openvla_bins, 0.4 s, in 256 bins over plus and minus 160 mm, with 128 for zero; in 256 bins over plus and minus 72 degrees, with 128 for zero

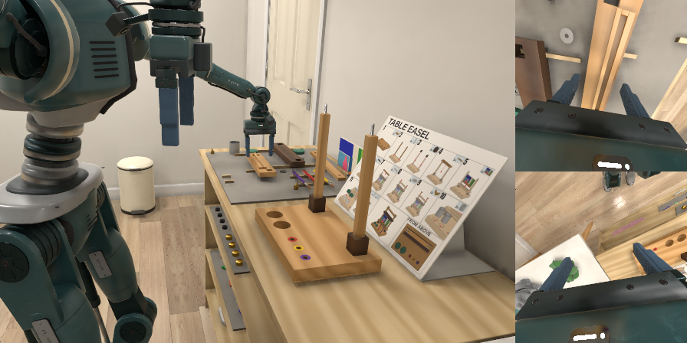R -110 -64 568, -4 94 33, 1 -33 94, 110. L 6 -67 1472, -1 96 28, -98 4 -19, 74. Base. Camera 483, 4 -94 -33

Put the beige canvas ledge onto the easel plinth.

128 128 128 128 128 128 255 128 149 135 128 128 128 171 128 128 128
